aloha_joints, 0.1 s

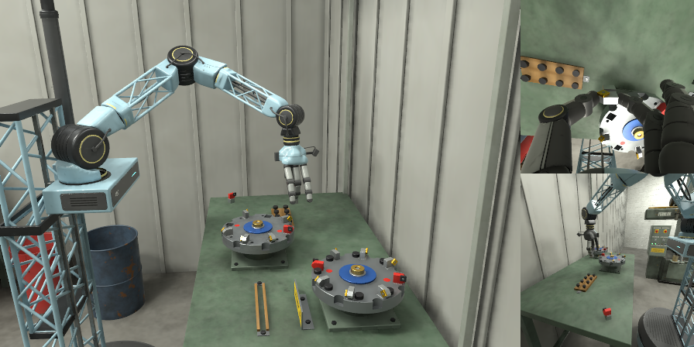R joints -53 61 -65 95 57 62 52, 760 137 1036, 3 -8 -100, 18 -98 9, 26, tips 0 -25 175, 30 98 176, 0 25 178, -30 94 176. Torso joints 623. Base. Camera 631 -1371 1595, 0 95 -31, 100 -1 -3
[-0.927, 1.072, -1.128, 1.663, 0.996, 1.075, 0.907, 0.17, 0.000, -0.025, 0.175, 0.030, 0.098, 0.176, 0.000, 0.025, 0.178, -0.030, 0.094, 0.176, 0.623, 0.000, 0.000, 0.000]

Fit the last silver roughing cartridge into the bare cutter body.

[-0.963, 1.053, -1.163, 1.735, 0.995, 1.087, 1.025, 0.07, 0.000, -0.002, 0.166, 0.030, 0.098, 0.175, 0.000, -0.011, 0.162, -0.030, 0.094, 0.176, 0.623, 0.000, 0.000, 0.000]
